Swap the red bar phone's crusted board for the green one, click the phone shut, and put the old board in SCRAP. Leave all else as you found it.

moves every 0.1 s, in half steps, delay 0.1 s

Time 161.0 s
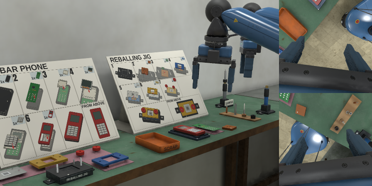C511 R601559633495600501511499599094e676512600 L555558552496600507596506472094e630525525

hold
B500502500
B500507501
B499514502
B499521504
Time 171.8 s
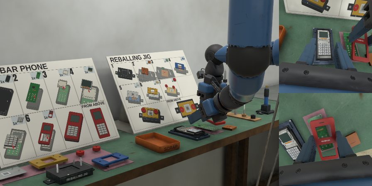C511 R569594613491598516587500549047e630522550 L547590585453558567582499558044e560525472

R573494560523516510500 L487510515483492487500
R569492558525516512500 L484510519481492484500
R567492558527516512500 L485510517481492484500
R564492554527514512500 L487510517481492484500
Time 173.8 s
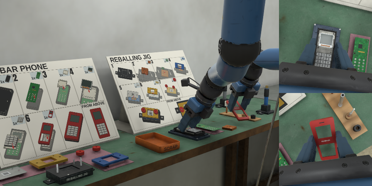C511 R594592632484587547595500532047e645525538 L540600593462583541573500568044e561522495

hold
hold
hold
hold
hold
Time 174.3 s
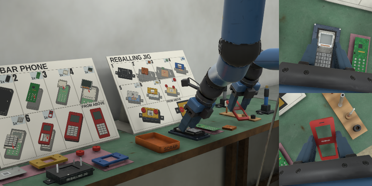C511 R594592632484587547595500532047e645525538 L541600593462583541573500568038e561522495

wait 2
L500498500
L500494500
L500486500
L498482496
L490480477
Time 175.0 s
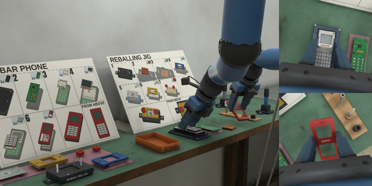C511 R594592632484587547595500532047e645525538 L540598592462583540573500568038e561522493

L480480452
L470486427498500500500
L465498417
L472514433
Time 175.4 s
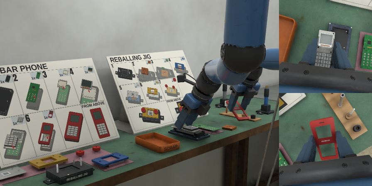C511 R594592632484587547595500532047e645525538 L534595578463584540573500568038e560525478

L483526458500500502500
L492534481
L498536496
L500524502
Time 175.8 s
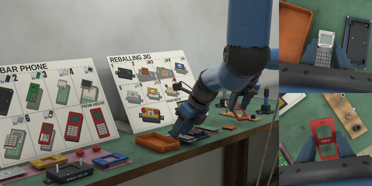C511 R594592632484587547595500532047e645525538 L532603573462584539573501568038e560525475

L500512500
hold
hold
hold
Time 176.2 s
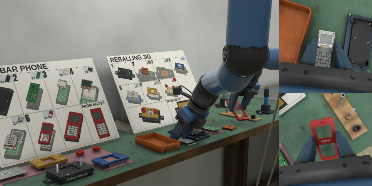C511 R594591632484587547595500532047e645525538 L532603573462584540573501568038e560525475

hold
L500502500498500500515
L500502500500500500514
L500502500500500500500
hold
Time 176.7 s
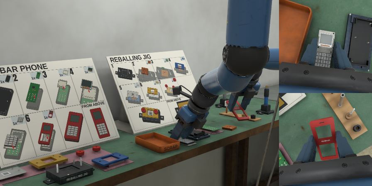C511 R594592632484587547595500532047e645525538 L532603573462584540573501568041e560525475

hold
hold
hold
hold
L502490502
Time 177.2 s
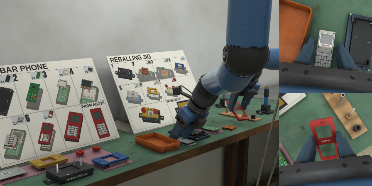C511 R594592632484587547595500532047e645525538 L532603573462584539573501568052e560525475

L502476502
L507464511
L516460521
L533470543502500500500
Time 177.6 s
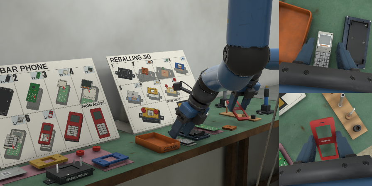C511 R594592632484587547595500532047e645525538 L534597575462584539573501568052e560525475

L547484560
L554494571502498502500
L556498573502498502500
L556500571
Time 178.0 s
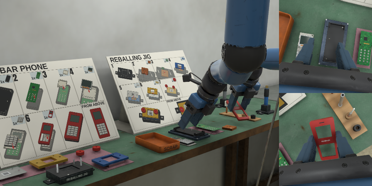C511 R594592632484587547595500532047e645525538 L544595587461583540573501569052e562523489

L556498569502500500500
L553498565
L545498558502500500500
L534502543502500500500
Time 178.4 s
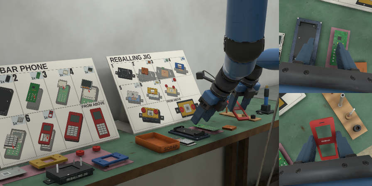C511 R594592632484587547595500532047e645525538 L557595603460582541572501569052e567518506

L522506526
L509506511
hold
hold
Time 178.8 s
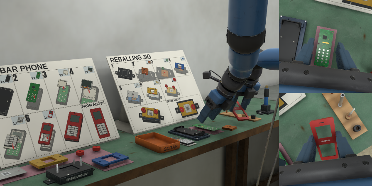C511 R594592633484587547595500532047e645525538 L560596607460582541572501569052e568515511

hold
hold
hold
L500514500
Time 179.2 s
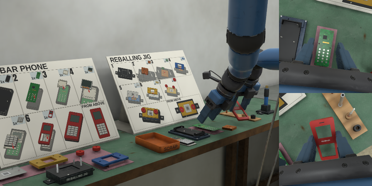C511 R594592632484587547595500532047e645525538 L560596607460582542572500569052e568515511

L500526500500502500500
L500524500
L500516498
L500508498
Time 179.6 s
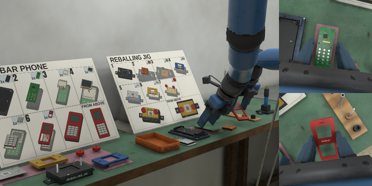C511 R594592632484587547595500532047e645525538 L560601607460582542573500568052e569514513

hold
hold
L500500500500500500475
hold
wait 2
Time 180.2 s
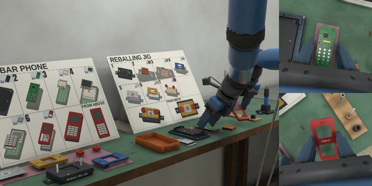C511 R594592632484587547595500532047e645525538 L560601607460582542573500568043e569514514

hold
hold
hold
hold
L500490500
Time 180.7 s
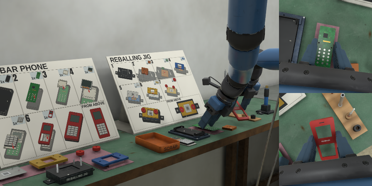C511 R594592632484587547595500532047e645525538 L560601607460582542573500568038e569514514

L498480498
L481472482500500502500
L463472463498500504500
L443482443496500506500
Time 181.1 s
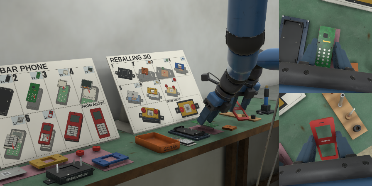C511 R594592633484587547595500532047e645525538 L556596603460582541573502568038e566518506

L431496434494498505500
L439504443496498506500
L457508460
L478510478498500504500
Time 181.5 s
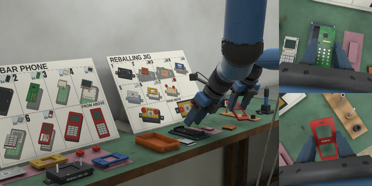C511 R593591632484587547595500532047e645525538 L542596591457581538573506569038e562522493

L495510494
L500506500
hold
L500500500
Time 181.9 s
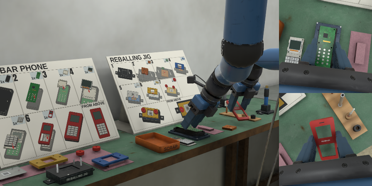C511 R594592632484587547595500532047e645525538 L542597591456581538573508568038e562522493

hold
hold
L500504500
L500506500500500498500
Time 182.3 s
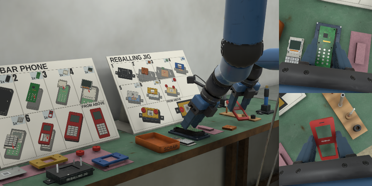C511 R593592632484587547595500532047e645525538 L542598591456581538573508568038e562522494

L502504502
L504502502
L502504500504500494500
L500506498509500491500
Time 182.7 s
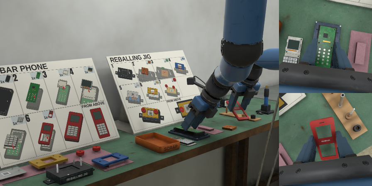C511 R594592632484587547595500532047e645525538 L542599591459582540573503569038e562522494

L498504498507500493500
hold
L500500500
hold
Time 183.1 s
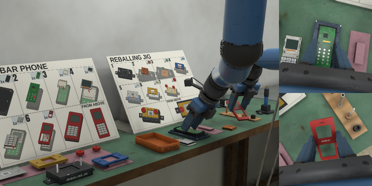C511 R594592632484587547595500532047e645525538 L542599591461582541573500569038e561522492

hold
hold
L500502498500500500514
hold
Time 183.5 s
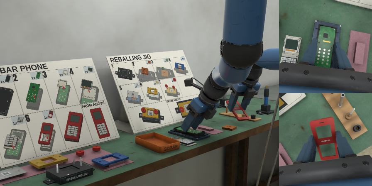C511 R594592632484587547595500532047e645525538 L542600591461582541573500569038e561522492

hold
hold
hold
L500500500
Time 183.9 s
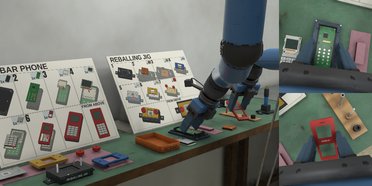C511 R594592632484587547595500532047e645525538 L542600591461582541573500569052e561522492

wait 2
L500488500
L498476498500500500497
L489476485500500500507
L478480472498500498500
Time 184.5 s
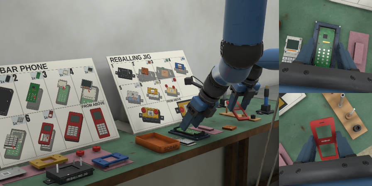C511 R594592632484587547595500532047e645525538 L542597590461582541573500569052e561523489

L464488457498500498515
L454496446498500496500
L456500446
L464502457498498498485
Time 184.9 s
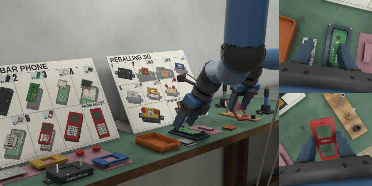C511 R594592632484587547595500532047e645525538 L533595580463584540573499568065e560525478

L478512474
L489518487498500500500
L496512496
hold
